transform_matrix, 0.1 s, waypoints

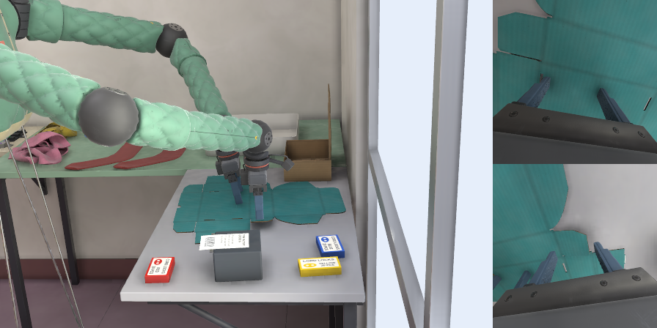R 823 -101 50, 0 6 -100, 2 -100 -6, 70. L 759 99 17, 18 0 -98, 2 -100 0, 90. Base. Camera 861 -1735 736, -4 95 -32, 100 2 -5
right matrix: 1.000 0.016 0.001 0.823 0.016 -0.998 0.058 -0.101 0.002 -0.058 -0.998 0.050; gripper: 0.070
left matrix: 0.984 0.020 0.178 0.759 0.020 -1.000 0.004 0.099 0.178 0.000 -0.984 0.017; gripper: 0.090
base: 0.000 0.000 0.000

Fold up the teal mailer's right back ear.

right matrix: 1.000 0.004 -0.001 0.822 0.004 -0.999 0.044 -0.086 0.000 -0.044 -0.999 0.036
left matrix: 0.984 0.021 0.177 0.759 0.020 -1.000 0.004 0.099 0.177 0.000 -0.984 0.009
